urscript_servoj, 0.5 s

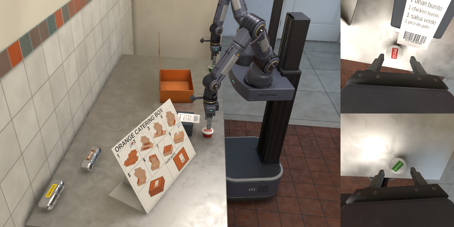R joints 4 20 -24 145 -51 13 27, 239 -287 77, 0 0 -100, -4 -100 0, 74. L joints 28 31 -10 101 -19 37 -24, 393 447 78, 0 0 -100, -5 -100 0, 74. Torso joints 556. Base. Camera 690 1823 1046, -6 -83 -55, -100 6 2
servoj([0.0644, 0.3410, -0.4121, 2.5284, -0.8938, 0.2294, 0.4644]) # right
rq_move(83) # right
servoj([0.4815, 0.5481, -0.1674, 1.7695, -0.3355, 0.6493, -0.4155]) # left
rq_move(83) # left
set_torso([0.556])
set_base([0.000, 0.000, 0.0000])

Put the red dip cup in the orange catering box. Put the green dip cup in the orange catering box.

servoj([-0.0523, 0.5447, -0.5993, 2.5114, -0.9959, 0.0183, 0.5927]) # right
servoj([0.5227, 0.6219, -0.1680, 1.7457, -0.3333, 0.5894, -0.4381]) # left
set_base([0.000, 0.000, 0.0001])
